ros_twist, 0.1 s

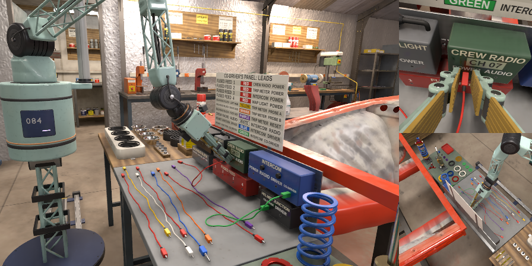R 604 666 147, 1 72 -70, 100 -1 0, 22. Camera 1513 122 483, -88 42 -23, 43 91 1

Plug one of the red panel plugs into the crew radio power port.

twist: {linear: {x: -0.006, y: -0.029, z: 0.029}, angular: {x: 0.00, y: 0.00, z: 0.00}}
gripper: {position: 0.022}
